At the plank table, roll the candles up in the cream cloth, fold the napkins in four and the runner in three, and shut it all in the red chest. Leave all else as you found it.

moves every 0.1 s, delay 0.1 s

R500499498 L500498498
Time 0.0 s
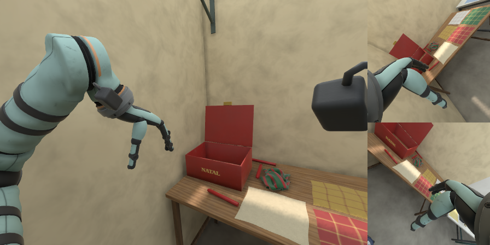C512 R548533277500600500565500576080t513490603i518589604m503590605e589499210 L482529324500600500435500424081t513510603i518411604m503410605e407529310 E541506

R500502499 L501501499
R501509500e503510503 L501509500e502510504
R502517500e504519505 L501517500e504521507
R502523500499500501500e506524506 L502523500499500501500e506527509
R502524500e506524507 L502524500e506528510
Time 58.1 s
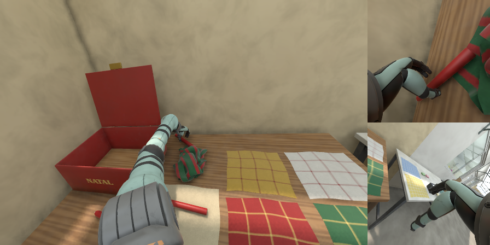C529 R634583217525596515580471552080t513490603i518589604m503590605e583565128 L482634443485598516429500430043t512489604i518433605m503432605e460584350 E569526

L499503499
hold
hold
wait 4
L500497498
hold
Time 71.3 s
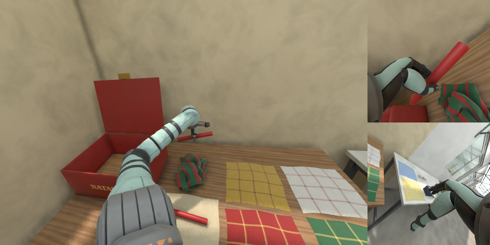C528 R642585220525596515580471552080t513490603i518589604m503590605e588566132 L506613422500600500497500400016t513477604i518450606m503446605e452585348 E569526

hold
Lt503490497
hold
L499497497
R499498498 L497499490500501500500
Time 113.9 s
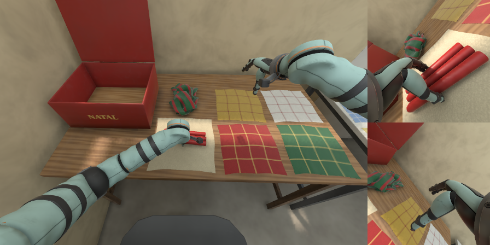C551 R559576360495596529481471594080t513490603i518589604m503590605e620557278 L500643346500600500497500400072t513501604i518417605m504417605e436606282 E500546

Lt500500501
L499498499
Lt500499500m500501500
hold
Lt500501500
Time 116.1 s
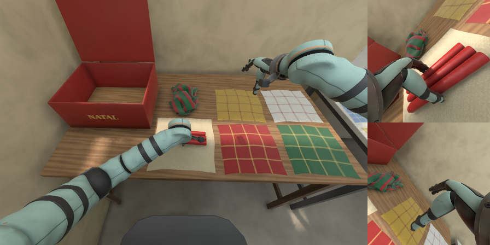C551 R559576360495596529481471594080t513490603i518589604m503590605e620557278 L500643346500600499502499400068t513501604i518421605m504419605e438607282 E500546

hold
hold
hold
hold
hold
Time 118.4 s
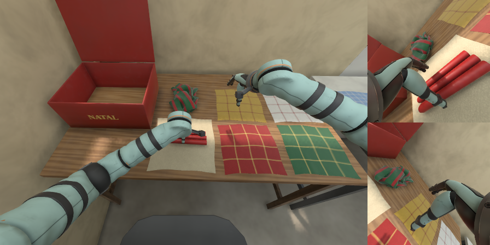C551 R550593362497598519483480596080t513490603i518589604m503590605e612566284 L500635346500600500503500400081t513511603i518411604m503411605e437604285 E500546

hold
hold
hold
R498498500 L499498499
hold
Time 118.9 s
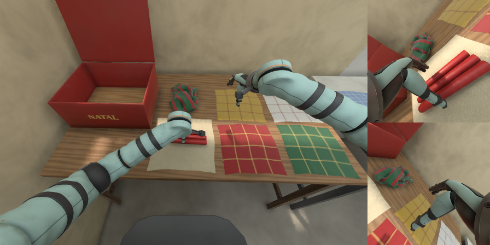C551 R550593362496598520483480596080t513490603i518589604m503590605e612566285 L500635347500600499503499400081t513511603i518411604m503411605e437604285 E500546

hold
hold
R495506500499500500500t500505501i500495501m500494500 L495498504t500489501i500505501m500505500
R490515501497501499500t500511501i500489501m500489500 L490497508501501500500t500484501i500511501m500511500
R485521502496501499500i500488501m500488500 L486497511t500484501i500512501m500512500
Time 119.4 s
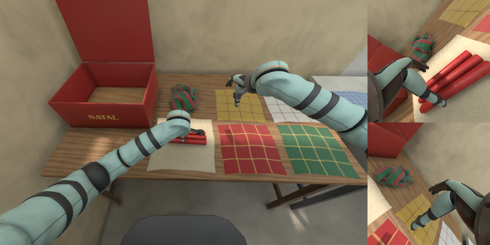C551 R547597363497598517483482597077t513494604i518584605m503585605e610568286 L498634349500600500502500400074t513502604i518417606m504415605e436603286 E500546

R483524503495500499500t500512500i500488500m500488500 L483497514500501500500t500487500i500511500m500512500
R483525503495500499500t500512500i500489500m500488500 L482497514500501500500t500488500i500511500m500512500
R483525503495500499500t500513500i500489500m500488500 L483496514t500494500i500511500m500512500
R483526502495500499500t500504500i500499500m500499500 L484496514500501500500i500506500m500507500
R483526502496500499500t501513499i500493499m500496499 L483496514500502500500t500494500i500501500m500500499
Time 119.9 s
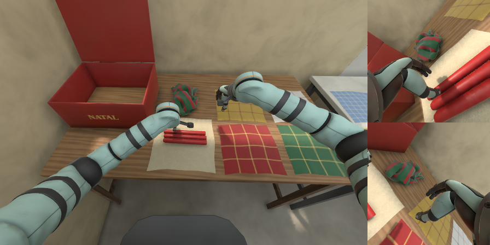C551 R539612365499600507483493598044t513511605i518568606m503568605e601575291 L489633357500600500500500400042t513488604i518433606m504433605e430600288 E500546

R484526503496500499500t500503500i500496500m500496500 L483497514t500499500i500502500m500502500
R485526503496500499500t500504500i500495500m500495500 L483497514501501500500m500501500
R486527502497500499500i500499500m500500501 L484498514t500499500i500504499m500504500
R487528501498500499500t500512498i500492499m500497499 L485501514500501500500t500499500i500503500m500503500
R488528501t499500500i500499500m500498500 L487507512t500496500i500503500m500501500
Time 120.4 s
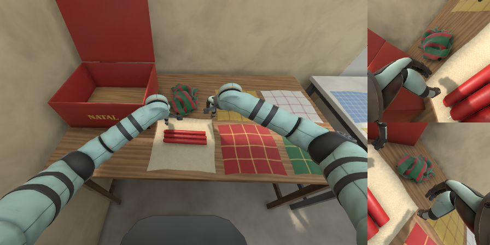C551 R531628367501600500483500599034t513517604i518562605m504565605e590582294 L480634366500600500498500400037t513485604i518436605m504435605e426596290 E500546

R490527501t500498500i500501500 L489510511t500499500i500501500m500501500
R492521501 L493510507m500501500
R495514500 L496507503t500501500i500499500
R498506499 L498503501
hold
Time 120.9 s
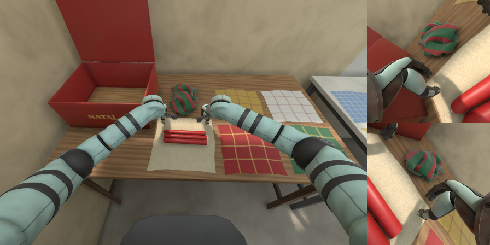C551 R527639368501600500483500599035t513516604i518563605m504563605e585586293 L477639370500600500498500400035t513484604i518437605m504437605e426596291 E500546

hold
hold
hold
L501498499
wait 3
R501501499 L500501499
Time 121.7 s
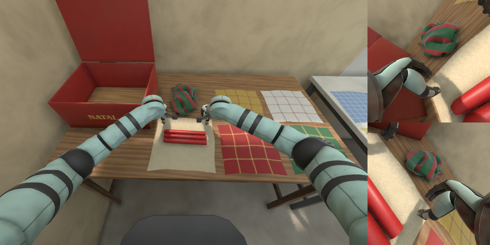C551 R527639368501600500483500599035t513516604i518563605m504563605e585586293 L477639370500600500498500400035t513484604i518437605m504437605e426596291 E500546

R501504499 L500504500
R500507499 L500507500
R500508499 L500508501
R500506500 L500506500
R500503500 L500503500
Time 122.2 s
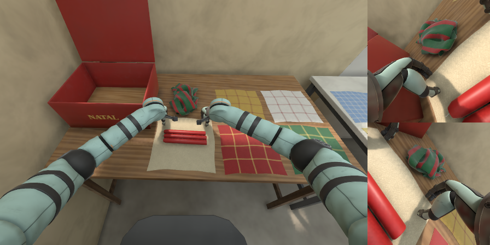C551 R527643368500600500483500599035t513516604i518563605m504563605e584588293 L477643370500600500498500400035t513484604i518437605m504437605e427596291 E500546

L500501499
hold
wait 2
R500499499 L500499499
R500501499 L500500499
R500502499 L500501499
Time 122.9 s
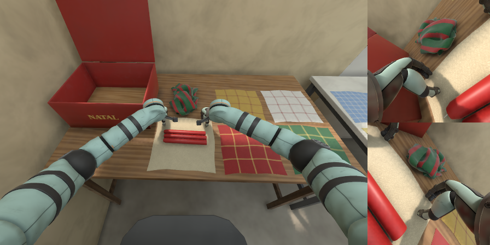C551 R527644368501600500483500599035t513516604i518563605m504563605e584588293 L477644370500600500498500400035t513484604i518437605m504437605e428596290 E500546

R499501498 L499501499
R499501498 L499502499
R500502499
L499501499500500500500
hold
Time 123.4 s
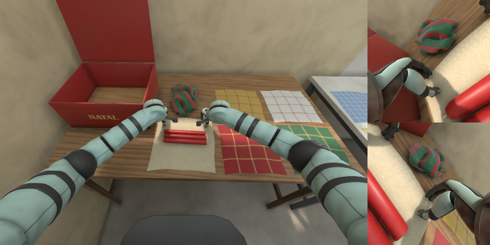C551 R527644369501600500483500599035t513516604i518563605m504563605e583589293 L477644371500600501498501400035t513484604i518437605m504437605e428597291 E500546

L500502500
R500502499m500501500 Lt499501500
L499502499
hold
Ri500500501m500501501
Lm500499501
Rt500499501 Li501500500
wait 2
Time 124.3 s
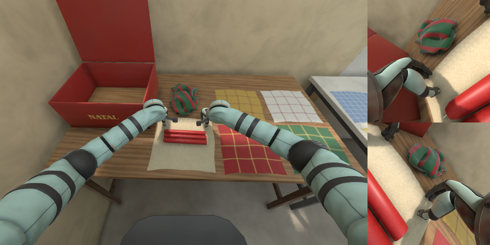C551 R527644369500600501483499599035t513516605i517563606m504563605e583589293 L477644371500600501498501400035t513485604i518437605m504437605e428597291 E500546

Rt500505500i500493500m500495500 Lt500496500i500505500m500505500
R500502497t500506500 L499502497
R500502496i500492500m500494500 L499502496t500495500m500505500
R501502496t500506500i500492500m500494500 L499502496t500496500i500505500m500505500
R501502496t500506500i500492500m500495500 L499502496t500496500i500505500m500505500
R501502496t500506500i500491499m500494500 L499502496t500496500i500505500m500505500
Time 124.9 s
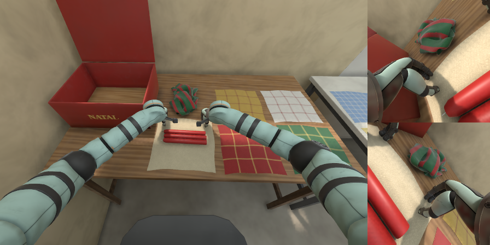C551 R527644368500600501483499599021t513522605i518556606m504556606e584589293 L477644370500600501498501400025t513480604i518442605m504443605e427597290 E500546

R501502496499500500500t500506500i500491499m500494500 L499502496t500496500i500505500m500505500
R501502496t500506500i500491499m500494500 L499502496t500496500i500505500m500505500
R502502496t500506500i500493500m500494500 L499502496t500496500i500505500m500505500
R502502496t500506499i500493499m500494499 L499502496t500496500i500505500m500505500
R501502496t500507499i500493498m500494499 L499502496t500496500i500505500m500505500
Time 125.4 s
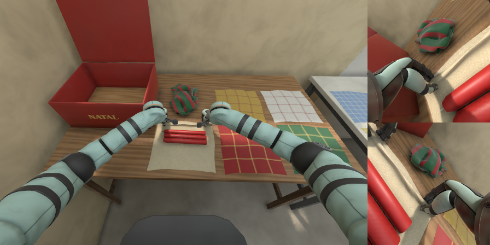C551 R528644366500600500483500599004t513530605i518546606m504547606e585590292 L478644368500600501498501400011t513474604i518449605m504451605e426598289 E500546

R501501496t500506500i500493498m500495500 L499502496t500496500i500506500m500505500
R501501497t500505500m500495500 Lt500496500i499506500m500505500
R501502498t500503500i499498500m500495500 Lt500496500i499506499m500505500
Rt501508498i498494498m500497499 L499503498t500496500i500506499m500505500
Rt502519493i498487495m500494497 Lt500496500i500506498m500505500
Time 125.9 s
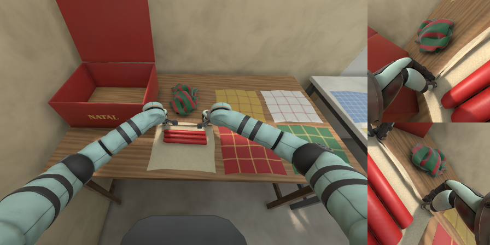C551 R528644365500600500483500599000t512533606i518543606m503542606e586590291 L477644368500600501498501400000t513469604i518457606m504458605e426598289 E500546

Rt503529487i497481491m501491495 L499502498t500495500
Rt504531484i496479489m501490494 Lt500494498i499504499m500502499
Rt504531485i494482490 L499503499t501483494i498510496m500505497
Ri495481490 Lt503474488i498516492m501509495
Lt503471486i498518490m501510494
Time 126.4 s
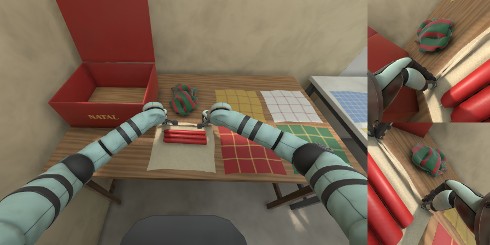C551 R528644365500600500483500599000t512535605i519542605m505542606e586590292 L478644367500600501498501400000t513469605i517459605m503460605e426598289 E500546

Rt504530485 Li499518491
Lm502507496
hold
Lm501507496
R501500498502500500500 L499500498502500500500t503471486i498518490
